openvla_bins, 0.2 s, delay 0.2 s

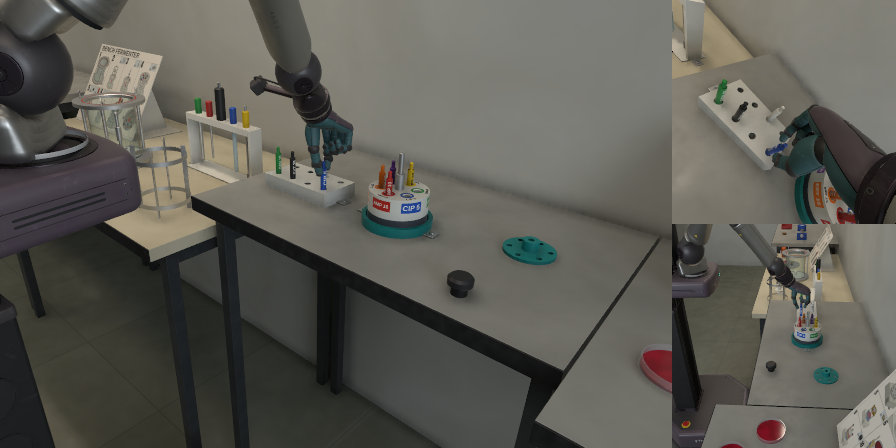R -26 -117 1028, -1 89 46, 45 -41 80, 10, tips 15 29 124, 15 65 126, 6 43 74, -9 40 66, -21 39 59. Base. Camera 422, 2 -90 -43

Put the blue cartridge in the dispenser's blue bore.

128 128 128 128 128 128 0 128 129 128 129 126 128 128 128 128 128 128 128 128 128 128 128 128 128
